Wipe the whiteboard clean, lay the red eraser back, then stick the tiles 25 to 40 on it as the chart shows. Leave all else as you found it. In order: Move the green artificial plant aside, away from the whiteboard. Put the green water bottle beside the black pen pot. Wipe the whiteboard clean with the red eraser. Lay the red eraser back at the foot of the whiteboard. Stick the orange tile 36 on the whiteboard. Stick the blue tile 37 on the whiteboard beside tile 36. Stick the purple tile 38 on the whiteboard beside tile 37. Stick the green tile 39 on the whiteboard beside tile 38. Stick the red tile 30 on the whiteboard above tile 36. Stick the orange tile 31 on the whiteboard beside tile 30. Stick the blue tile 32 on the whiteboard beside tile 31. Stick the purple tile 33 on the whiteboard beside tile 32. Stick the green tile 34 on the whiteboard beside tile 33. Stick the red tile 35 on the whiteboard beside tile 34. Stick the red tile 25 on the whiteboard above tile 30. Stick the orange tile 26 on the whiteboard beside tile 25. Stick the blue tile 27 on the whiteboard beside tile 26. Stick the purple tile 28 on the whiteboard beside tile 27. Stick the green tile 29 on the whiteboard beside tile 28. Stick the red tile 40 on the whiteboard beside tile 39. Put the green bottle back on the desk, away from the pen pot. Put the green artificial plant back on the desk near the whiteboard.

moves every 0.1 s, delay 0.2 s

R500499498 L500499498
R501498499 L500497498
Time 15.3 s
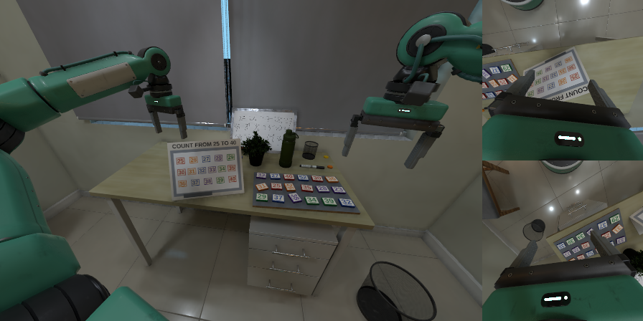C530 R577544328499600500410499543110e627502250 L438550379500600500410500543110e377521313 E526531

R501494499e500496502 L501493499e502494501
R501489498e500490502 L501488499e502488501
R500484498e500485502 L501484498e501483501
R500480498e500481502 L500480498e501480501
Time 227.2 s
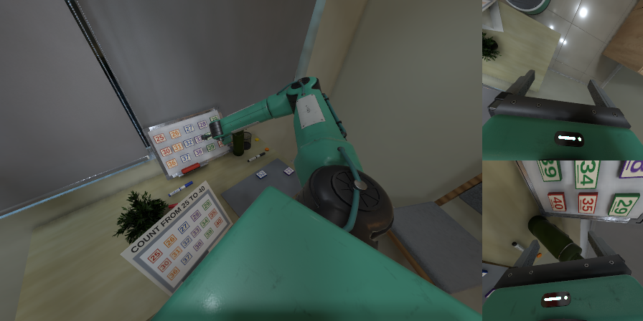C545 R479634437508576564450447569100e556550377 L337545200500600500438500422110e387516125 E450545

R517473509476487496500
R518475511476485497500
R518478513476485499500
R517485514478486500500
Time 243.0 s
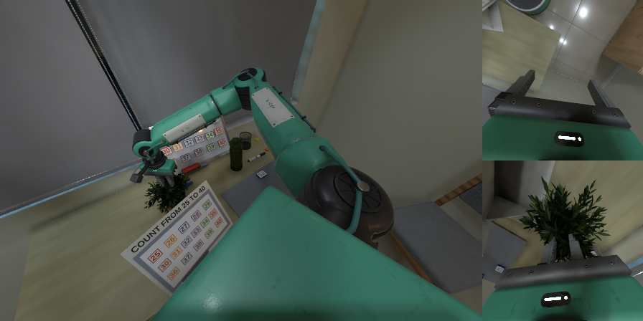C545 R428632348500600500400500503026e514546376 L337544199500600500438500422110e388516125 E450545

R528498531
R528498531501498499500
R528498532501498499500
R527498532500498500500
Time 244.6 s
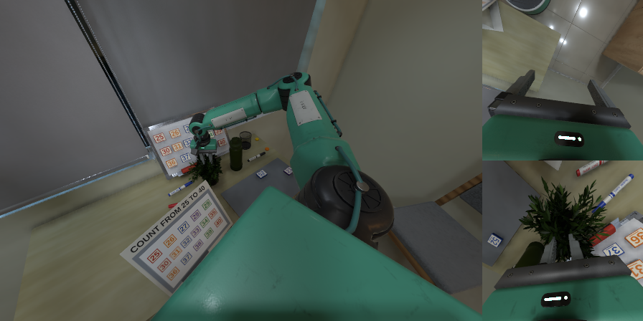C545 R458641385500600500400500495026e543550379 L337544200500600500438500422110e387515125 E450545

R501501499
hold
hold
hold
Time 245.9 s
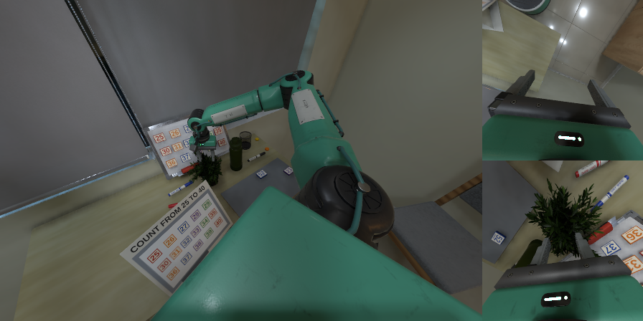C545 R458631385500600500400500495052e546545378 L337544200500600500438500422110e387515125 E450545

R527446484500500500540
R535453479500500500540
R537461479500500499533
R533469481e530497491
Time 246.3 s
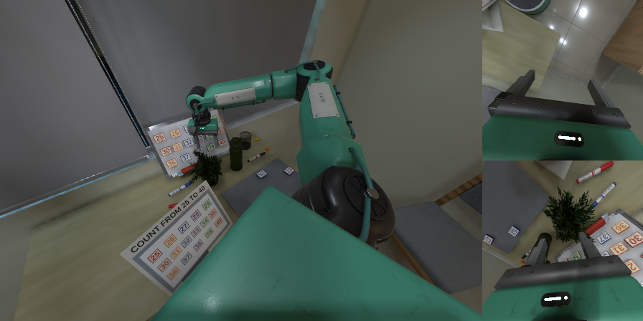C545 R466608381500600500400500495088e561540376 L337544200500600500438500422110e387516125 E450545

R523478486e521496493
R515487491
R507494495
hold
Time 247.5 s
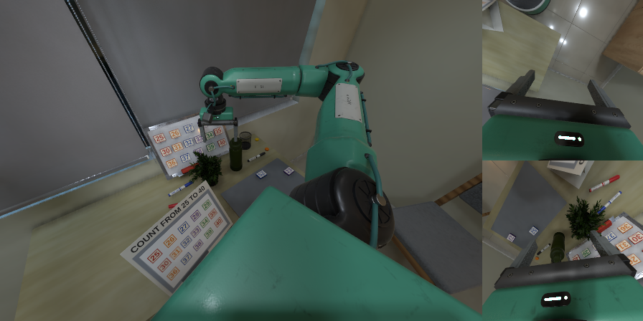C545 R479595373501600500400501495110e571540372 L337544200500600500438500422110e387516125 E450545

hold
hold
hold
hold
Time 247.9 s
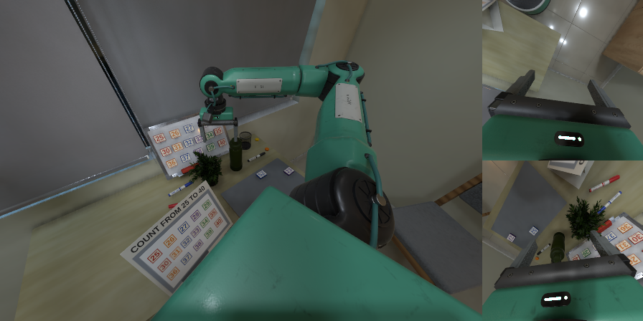C545 R479595373501600500400501495110e571540372 L337544200500600500438500422110e387516125 E450545

done
